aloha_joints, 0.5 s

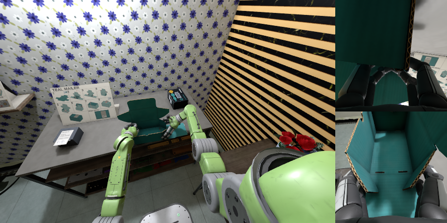R joints 13 19 42 25 87 -115 30, 603 -126 834, 7 76 -65, 100 -9 0, 126, tips 17 -70 148, 18 71 148, -18 60 151, -18 -61 151. L joints -15 -17 47 77 6 -58 -56, 645 83 893, 84 -9 -53, 3 99 -12, 5, tips 18 15 145, 18 -6 143, -18 -4 146, -18 6 146. Torso joints 673. Base. Camera 105 -24 1524, 69 -20 -70, -28 -96 0
[-0.254, -0.303, 0.823, 1.344, 0.103, -1.014, -0.972, 0.04, 0.018, 0.015, 0.145, 0.018, -0.006, 0.143, -0.018, -0.004, 0.146, -0.018, 0.006, 0.146, 0.229, 0.334, 0.730, 0.444, 1.524, -2.005, 0.527, 1.00, 0.017, -0.070, 0.148, 0.018, 0.071, 0.148, -0.018, 0.060, 0.151, -0.018, -0.061, 0.151, 0.673, 0.000, 0.000, 0.000]

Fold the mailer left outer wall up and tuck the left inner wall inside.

[-0.251, -0.281, 0.800, 1.298, 0.114, -1.021, -0.973, 0.00, 0.018, 0.007, 0.142, 0.018, 0.002, 0.140, -0.018, 0.014, 0.137, -0.018, -0.010, 0.138, 0.228, 0.344, 0.721, 0.440, 1.524, -2.001, 0.523, 0.89, 0.017, -0.068, 0.148, 0.020, 0.064, 0.150, -0.018, 0.065, 0.149, -0.018, -0.065, 0.149, 0.672, 0.000, 0.000, 0.000]
